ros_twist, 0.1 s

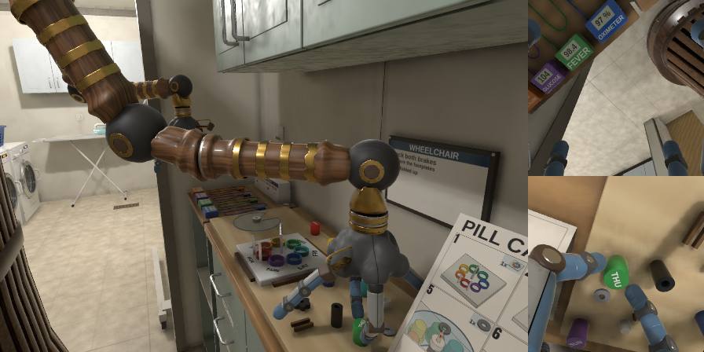R 597 -526 59, 0 0 -100, 47 88 0, 38, tips 0 -29 179, 146 0 157, 0 29 179, -146 0 157. L 483 292 200, 0 0 -100, 0 -100 0, 195, tips 0 110 179, 110 0 179, 0 -110 179, -110 0 179. Base. Camera 242 -894 457, 41 88 -25, 90 -43 -3

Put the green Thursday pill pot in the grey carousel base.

right_twist: {linear: {x: 0.001, y: 0.001, z: -0.013}, angular: {x: 0.00, y: 0.00, z: 0.00}}
right_gripper: {position: 0.029}
right_thumb: {thumb_x: 0.000, thumb_y: -0.023, thumb_z: -0.009}
right_index: {index_x: -0.022, index_y: 0.000, index_z: 0.021}
right_middle: {middle_x: 0.000, middle_y: -0.019, middle_z: -0.018}
right_ring: {ring_x: 0.021, ring_y: 0.000, ring_z: 0.020}
left_twist: {linear: {x: 0.000, y: 0.000, z: 0.000}, angular: {x: 0.00, y: 0.00, z: 0.00}}
left_gripper: {position: 0.195}
left_thumb: {thumb_x: 0.000, thumb_y: 0.000, thumb_z: 0.000}
left_index: {index_x: 0.000, index_y: 0.000, index_z: 0.000}
left_middle: {middle_x: 0.000, middle_y: 0.000, middle_z: 0.000}
left_ring: {ring_x: 0.000, ring_y: 0.000, ring_z: 0.000}
cmd_vel: {linear: {x: 0.000, y: 0.000}, angular: {z: 0.00}}
